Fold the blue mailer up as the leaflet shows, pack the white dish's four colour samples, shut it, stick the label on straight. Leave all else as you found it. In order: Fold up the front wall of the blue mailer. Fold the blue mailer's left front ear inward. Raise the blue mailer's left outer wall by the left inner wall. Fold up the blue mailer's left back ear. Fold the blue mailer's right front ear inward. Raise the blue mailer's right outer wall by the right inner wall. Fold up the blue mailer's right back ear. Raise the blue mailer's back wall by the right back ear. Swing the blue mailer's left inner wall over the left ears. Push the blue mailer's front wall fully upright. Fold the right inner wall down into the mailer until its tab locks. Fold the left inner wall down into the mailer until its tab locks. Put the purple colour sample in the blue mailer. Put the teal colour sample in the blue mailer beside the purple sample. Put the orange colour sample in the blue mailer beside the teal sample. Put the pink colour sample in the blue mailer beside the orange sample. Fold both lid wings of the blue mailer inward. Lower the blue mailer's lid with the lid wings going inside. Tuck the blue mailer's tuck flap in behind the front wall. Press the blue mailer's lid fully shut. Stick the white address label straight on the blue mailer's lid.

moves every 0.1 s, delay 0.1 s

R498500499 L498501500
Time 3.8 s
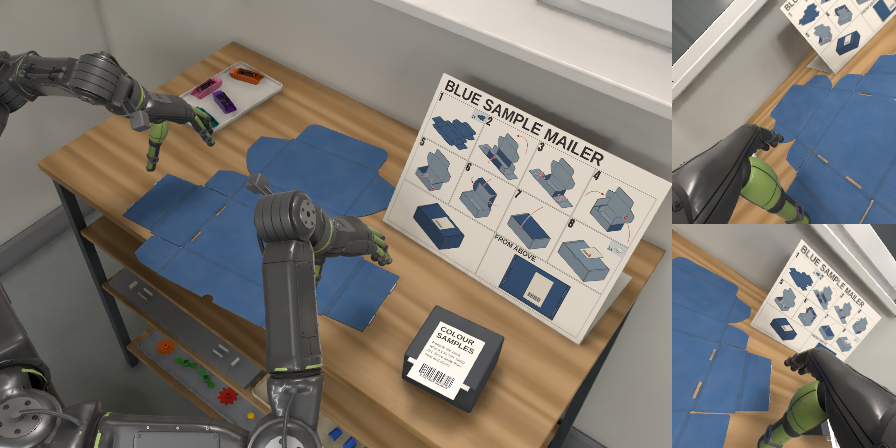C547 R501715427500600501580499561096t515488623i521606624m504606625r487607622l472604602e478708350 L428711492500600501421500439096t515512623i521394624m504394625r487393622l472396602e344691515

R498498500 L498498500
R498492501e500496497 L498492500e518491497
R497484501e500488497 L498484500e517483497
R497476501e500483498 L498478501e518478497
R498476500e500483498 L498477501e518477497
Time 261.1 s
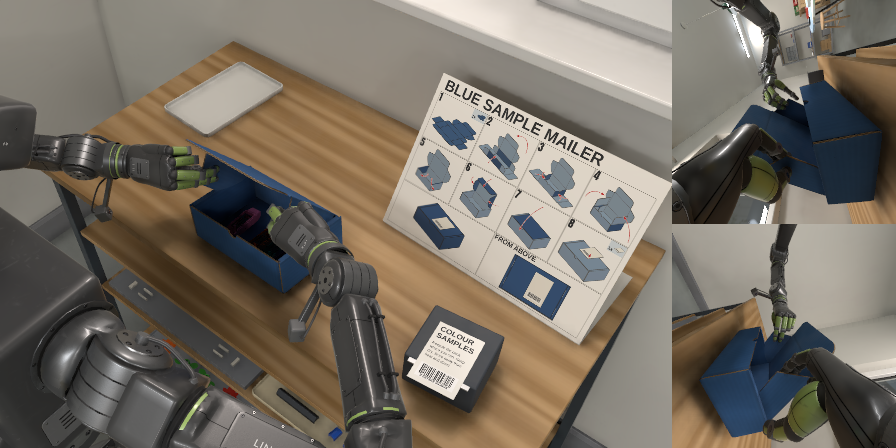C547 R485711442512567573420463547064t515504624i522583625m506585624r490540566l479539559e504691323 L441717485585529543448538577000t515456619i525448626m508445628r490457556l478458551e309701486

R497501503i501503500m500491499 Lt506473484i491525487m496525483
Ri501506500m499493499
Rm499495499
Rm499496500
R496501504m500497500 L495501502
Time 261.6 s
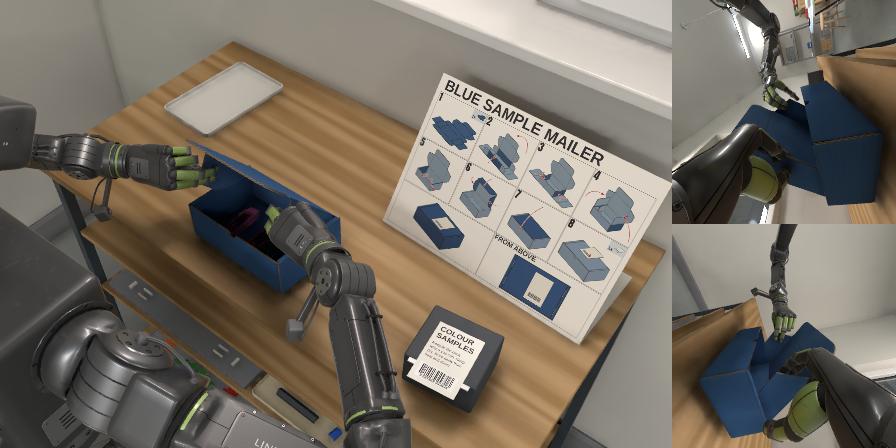C547 R485712443512567573420463547066t515504624i523588625m506583624r490540566l479539559e505691323 L441717485585529543448538577000t514457619i525449626m507446627r490457556l478458551e309701486

R492502506i500501500m500498500 L494501503
R490503508500500500500m500499500 L494501504
R489504508 L494502505t506473485i492522489m497524484
R489505508m500503500 L495502505t505480491i494518492m497521488r499499499l500500499
R488504508m500505500 L495503505t505483492i495516493m497520488
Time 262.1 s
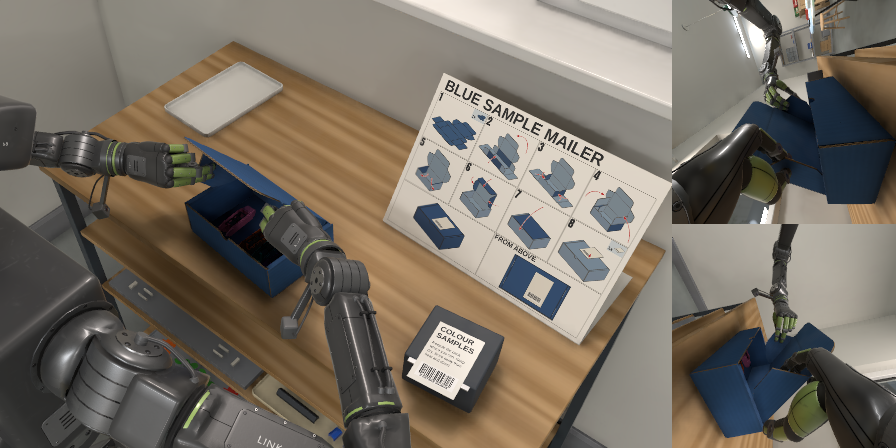C547 R482714445512567573420463547067t515504624i523589625m506583625r490540566l479539559e505693326 L439717487586529543449538577000t513457619i525450626m507445628r490457556l478458551e308698486

R488504508m500506500 L495503505t506481491i494515493r500500499
R488504507 L495503505t507476488i495517492m497522487
R491502505 L496503503t508472485i495519491m496523486
R493501503 Lt509468481i492518491m496525484
hold
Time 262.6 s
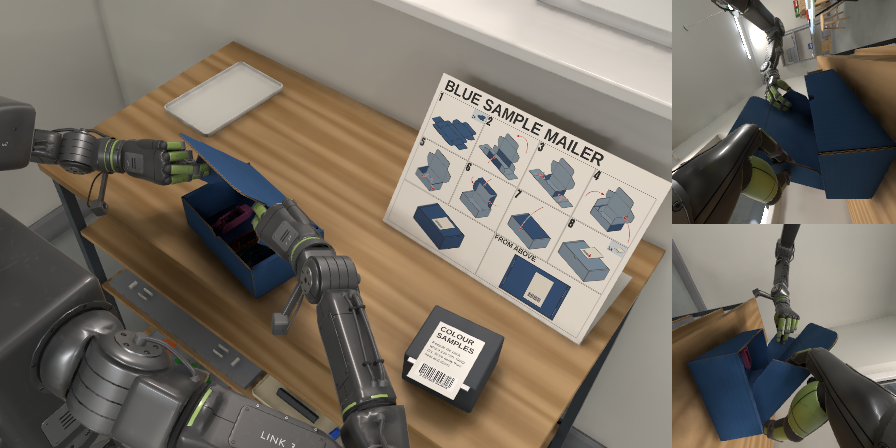C547 R479715448512567573420463547070t515504624i523589625m506589625r490540566l479539559e506696330 L438717489586529542449538577000t513459620i524451625m507446628r490457555l478458550e307696487

Li493519490
Lm497525483
hold
R496500501
R497500501
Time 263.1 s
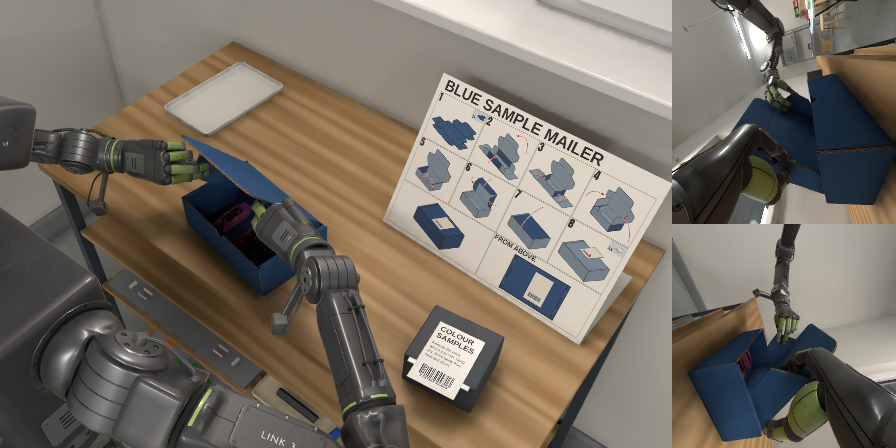C547 R479715448512567573420463547070t515504624i523589625m506589625r490540566l479539559e506696330 L438718489586529543449538577000t513458619i525451625m507445628r490457555l478458550e307696487

hold
hold
hold
L498502501500497499500
L499502502500495499500
L500501502500494500500
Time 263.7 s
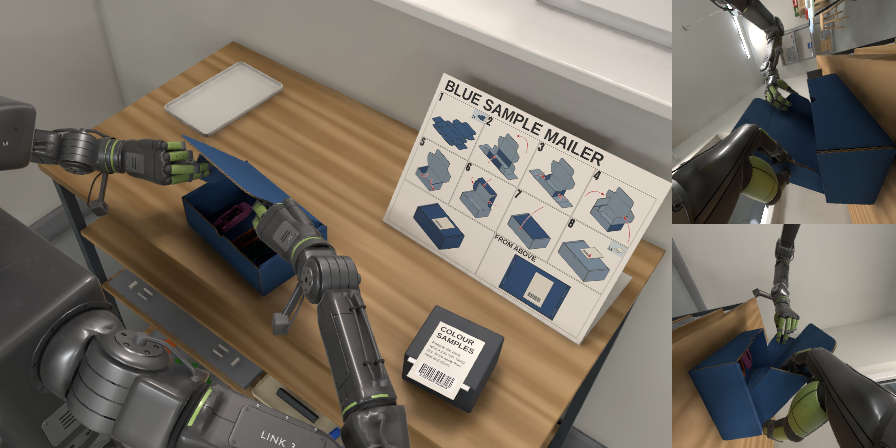C547 R480715448512567573420463547070t515504624i523589625m506589625r490540566l479539559e506696330 L438718489585528544448538577000t513458619i525451625m507445628r490457555l478458550e307697486

L500501503500493500500
L500501502499493499500
L499501503500493499500
L499501503500493499500t511469481i493518491m497526483
L499501503500493500500
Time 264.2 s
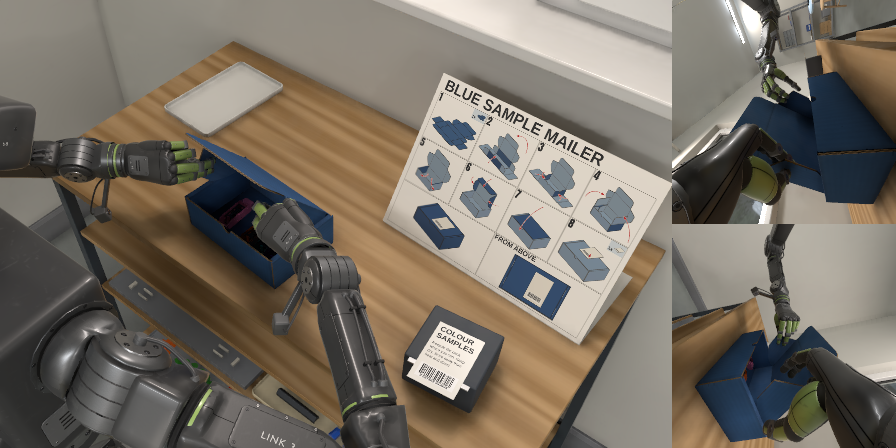C547 R480715448512567573420463547070t515504624i523589625m506589625r490540566l479539559e506696330 L439718491580528553440538570000t513458619i525451625m507445628r490457555l478458550e307710480

L499502503500493500500e523538487
L499502503500493499500
L498502503
hold
L497501501500499500500
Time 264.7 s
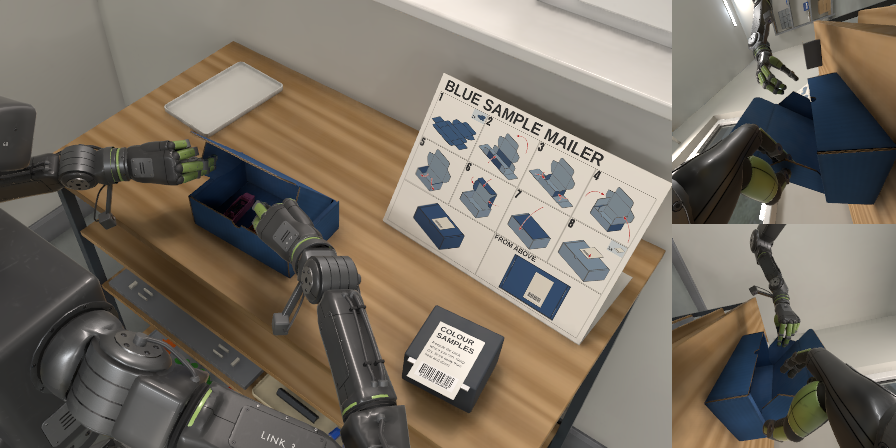C547 R480715448512567573420463547070t515504624i523589625m506589625r490540566l479539559e506696330 L439718492574528561433538564000t513458619i524451625m507445628r490457555l478458550e310724473

hold
hold
R514496490499501500500
R532490479497503501500
R537479479496504501500
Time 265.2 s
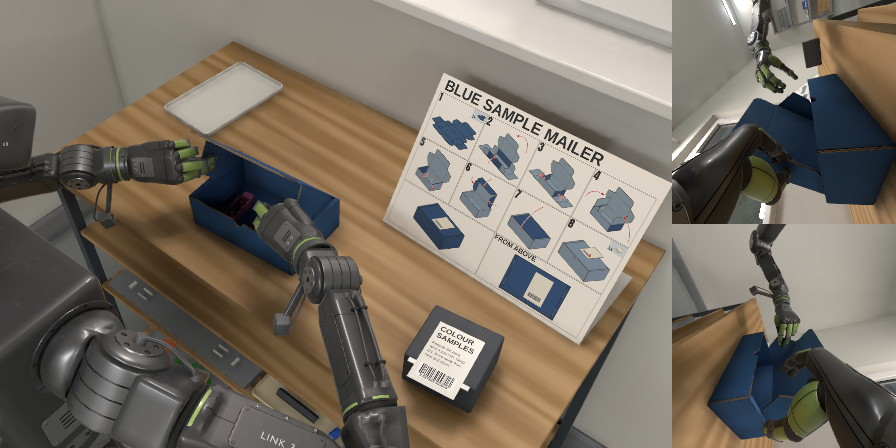C547 R485714445512568572421463548070t515504624i523589625m506589625r490540566l479539559e505692324 L439718492574529561432537563000t513458619i524451625m507445628r490457555l478458550e310724473

R531472485496504501500
R518479494 Lt511468480m497526482
R505492499498501500500
hold
R497500501
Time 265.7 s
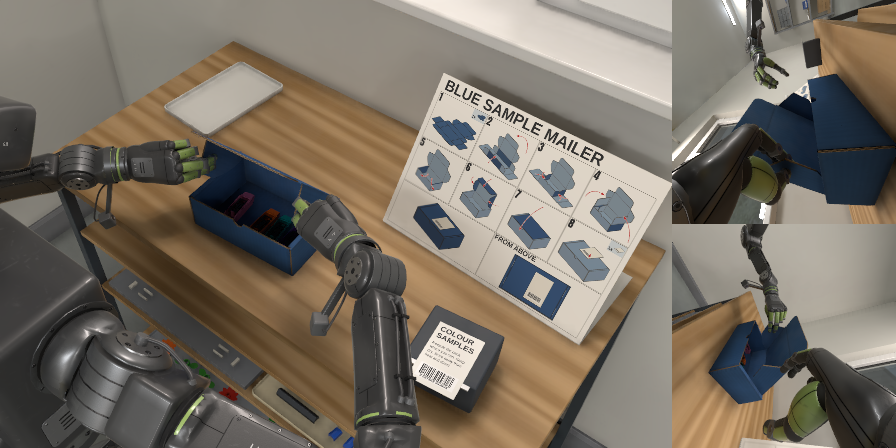C547 R496706439514571569423464553070t515504624i523589625m506589625r490540566l479539559e504688320 L439718492574529561432537563000t513458619i524451625m507445628r490457555l478458550e310724473

hold
Rt500498500i500503500m500501500r500500501
Rt500493501i499508501m500505501r500498512l500499504
Rt500488500i498513500m499511501r498507537l500501526
Rt500487498i498512498m498514500r496545553l497524546
Rt500491498m498511500r496561541l492559539
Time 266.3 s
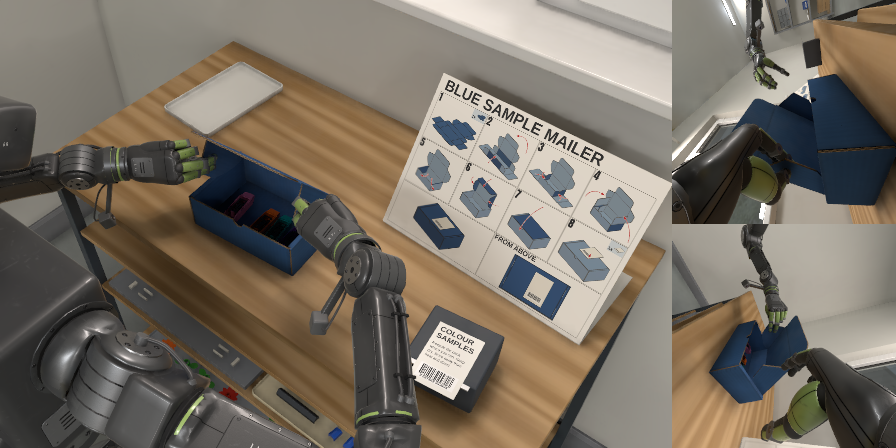C547 R496706439514571568423464553090t515494625i522601626m506597626r490541594l479536577e504688320 L439718492573529561432537564000t513458619i524451625m507445628r490457555l478458550e310724473

Rr499551516l491563515
Ri500502500r502524500l496540495
Rr501513498l500513495
R497498502499501500500t500505501i500492501m500495499r500499499l501499500
R499487510496506503500t500512501i500491501m500489499r500497499l501493503e506503516
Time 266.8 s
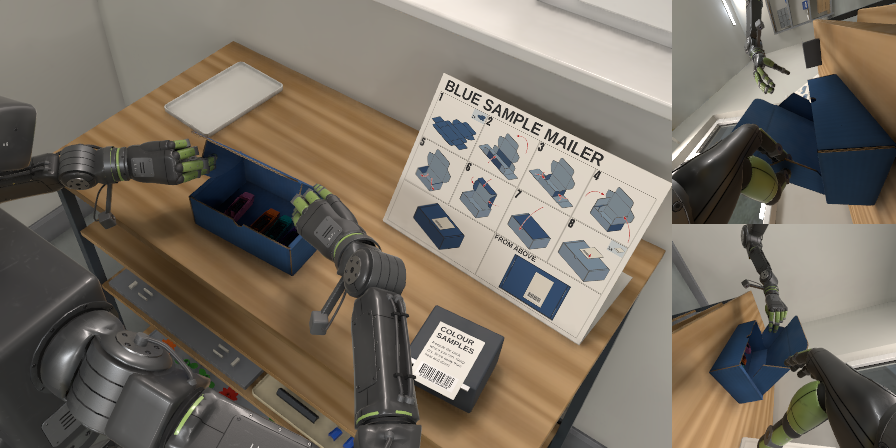C547 R496706439514572568424464553096t515488623i521606624m504605626r488604622l472602603e504688321 L439718492573529561432537564000t513458619i524451625m507445628r490457555l478458550e310724473

R500475519493511505500t500508501i500492501m500490500r500492499
R500468524492514506500t500506500i500496500
R499468524492515507500t500504500i500496500m500499500r500497500
R498468523492516507500t500509501i500494501m500498500 Lt512468480m497527482
R497470523492515507500t499500500i499500500m500499500
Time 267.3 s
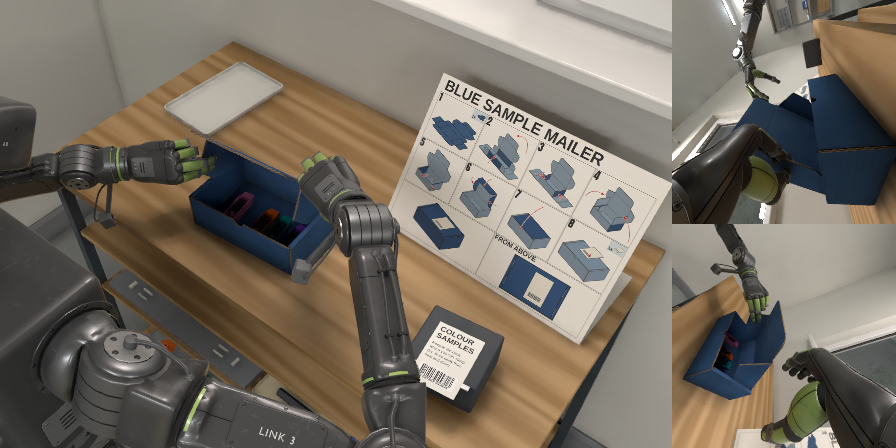C547 R498694447519580557438464570080t515499624i521594625m504595625r488596621l473592608e509687334 L439718492573529561432537563000t513458619i524451625m507445628r490457555l478458550e310724473

R494471523492515507500t500498500i500502500
R491475523492515507500m500501500
R487479523492515507500
R483483524492514507500t500499500
R479489523492514507500
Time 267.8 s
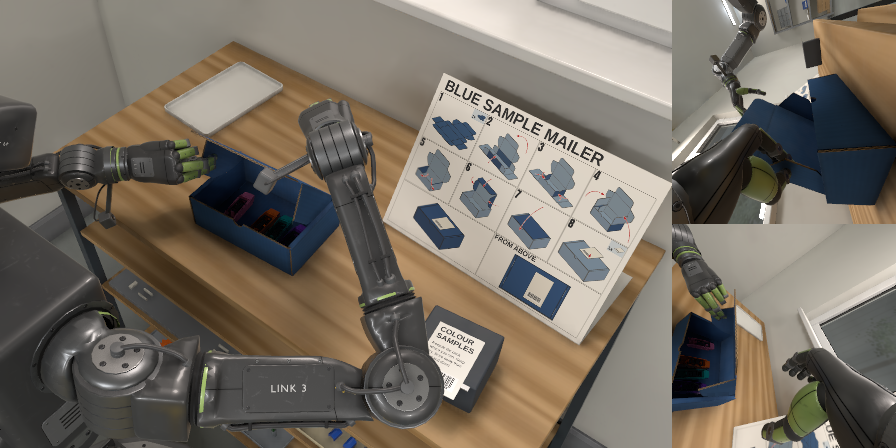C547 R496680459521590538465470589079t515500625i521594626m504594625r488595621l473592608e512680358 L439718492573529562432537563000t513458619i524451625m507445628r490457555l478458550e310724472

R477493522492514507500 Lt513468479i494518491m497527481
R476497522492515507500
R476499522492515506500e490489531
R476502521492514506500
R476504520492514507500
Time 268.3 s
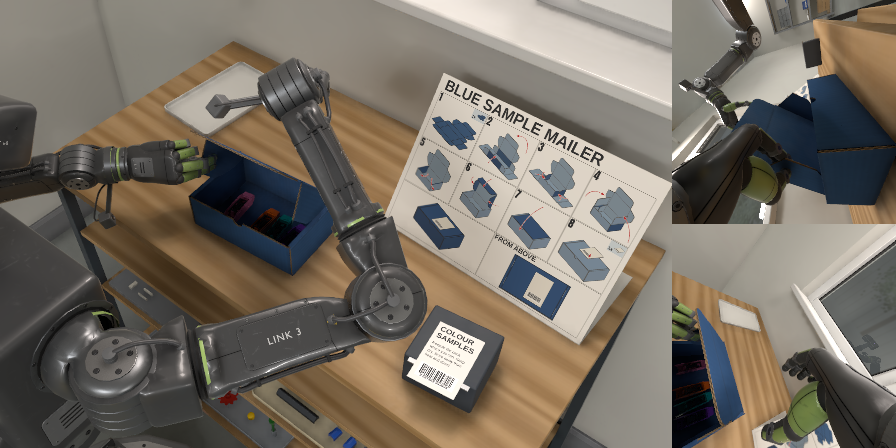C547 R484677471515597517497483599080t515499624i521595626m504595625r488595621l473592608e506669384 L439718492573529561432537563000t513457619i523450626m506445628r490457555l478458550e310724472

R476507520492514507500
R477509520492514507500
R477513519492514507500
R477516518492514506500
R475518518493512505500
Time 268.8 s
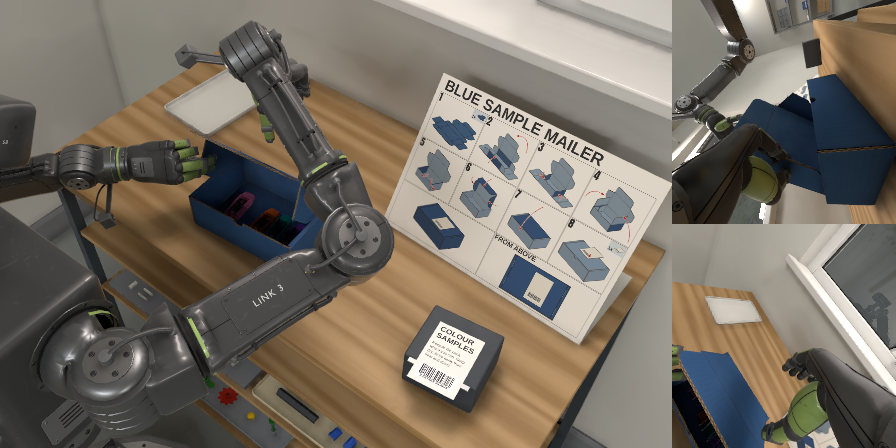C547 R473681480505600501521498598080t515499624i521595626m504595625r488595621l473592608e498666398 L439718492573529561432537564000t513457619i523450626m506445628r490457555l478458550e310724472

R474518516495509504500
R481515507498505503500
R489512497
R493509492e510508490
R493508491500500500500
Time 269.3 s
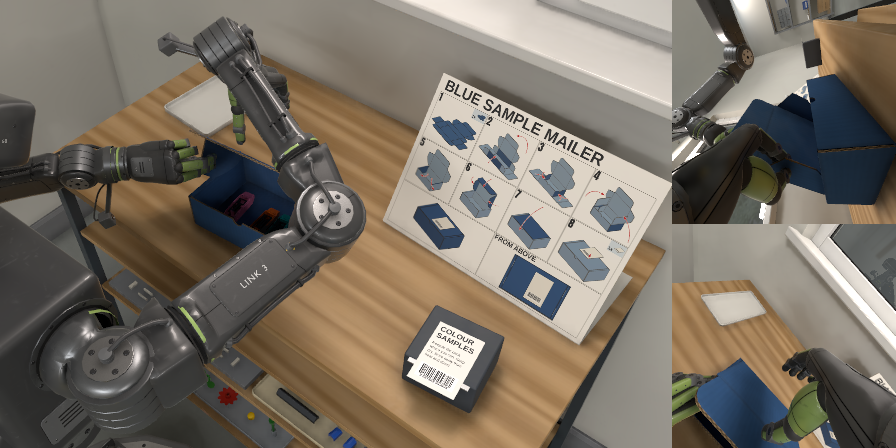C547 R464689486498600493535508594080t515499624i521595626m504595625r488595621l473592608e491668407 L439718492574529561432537564000t513457619i523450626m506445628r490457555l478458550e310724472

Li495518492
L497501501
hold
hold
R498501499 Lt510474486i496514494m498521487
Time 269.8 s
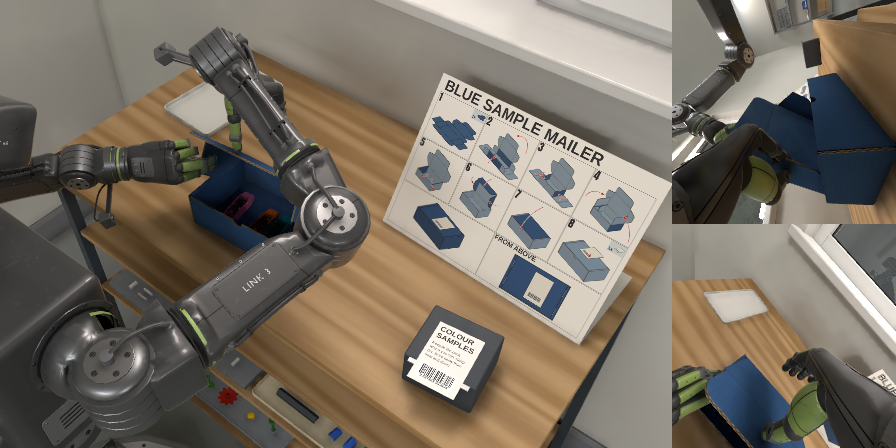C547 R462691484497600493535508593080t515500625i521595626m504595625r488595621l473592608e492668406 L439718492573529562432537563000t513458619i524450626m506445628r490457555l478458550e310725472

Lt504491496i499505498m499508496
Lt500501500i499498500m500499500
Lt500503500i498496501m500497500
Lt500505500i499494500m500496499
Lt501520503i499479499m499483497r500502504l501502502
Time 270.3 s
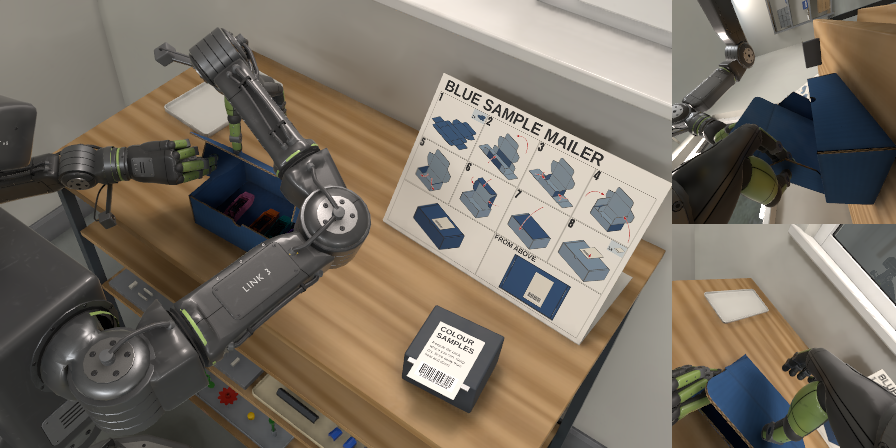C547 R462691484497600493535508593080t515500625i521595626m504595625r488595621l473592608e492668406 L439718492573529562432537563001t513461619i525447626m507442628r490457555l478458550e310725472

Lt502537504i500474500m499472497l501502505
Lt502540504i501466500m500471499r500502507l501503505
Lt501523501i499475499m500478499r500501504l500501505
Rt501499499 Lt500507500i499486499m500489500
Lt500499500r500500502l500499503
